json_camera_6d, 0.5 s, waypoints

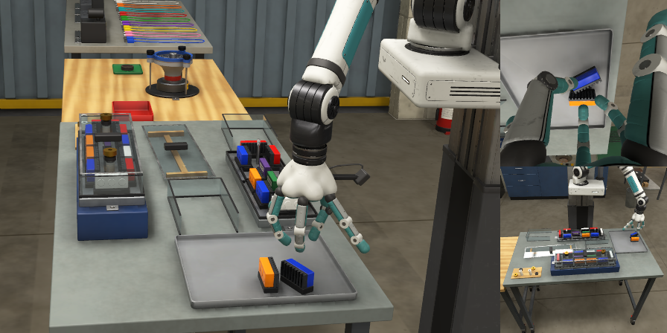R 94 128 1495, -5 93 35, -73 21 -65, 39, tips 0 -28 146, 111 -36 131, 16 22 147, -17 22 146, -113 -36 129. Base. Camera 1583, 5 -94 -35
{"arm": {"position": [0.094, 0.128, 1.495], "rotation": [0.683, 0.289, -0.670, -0.728, 0.205, -0.654], "gripper": 0.039, "thumb": [0.000, -0.028, 0.146], "index": [0.111, -0.036, 0.131], "middle": [0.016, 0.022, 0.147], "ring": [-0.017, 0.022, 0.146], "little": [-0.113, -0.036, 0.129]}, "base": [0.000, 0.000, 0.000]}

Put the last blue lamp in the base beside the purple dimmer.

{"arm": {"position": [0.095, 0.158, 1.488], "rotation": [0.586, 0.308, -0.749, -0.809, 0.166, -0.565], "gripper": 0.039, "thumb": [0.000, -0.028, 0.146], "index": [0.114, -0.037, 0.129], "middle": [0.016, 0.022, 0.147], "ring": [-0.017, 0.023, 0.146], "little": [-0.113, -0.036, 0.129]}, "base": [0.000, 0.000, 0.000]}
